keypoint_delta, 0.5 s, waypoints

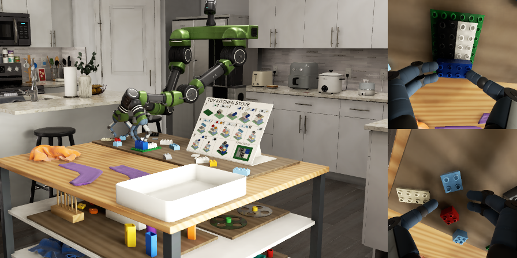R -409 505 2582, 0 100 1, 100 0 -6, 49, tips 0 -34 131, 12 32 131, -12 33 132. L -271 483 2344, 2 100 0, 72 -2 -69, 47, tips 0 32 130, 12 -32 131, -12 -32 131. Base. Camera 1410, 0 18 98, 100 0 0

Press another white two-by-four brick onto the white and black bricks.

R501499501495500500504501500t500500500i500500500m500500500 L501474500503500497496499503t500503503i500498503m500498502 B500501500
